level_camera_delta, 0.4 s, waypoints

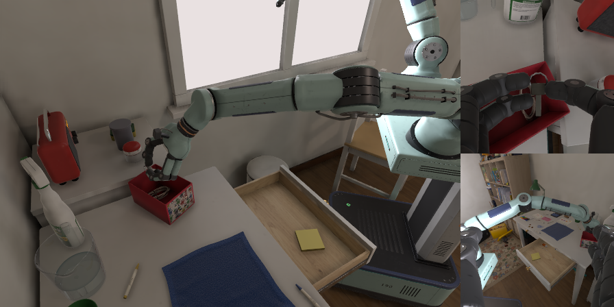R 260 143 1124, -13 21 -97, -97 16 17, 152, tips 0 -92 177, 15 90 178, -15 90 178. L -254 544 652, -68 73 -9, -48 -36 80, 16, tips 0 21 159, 15 -18 160, -15 -17 160. Camera 787, -1 60 80, 100 2 0

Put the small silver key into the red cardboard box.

R500500500 L500517500500500500485t500495498i500505497m500503499
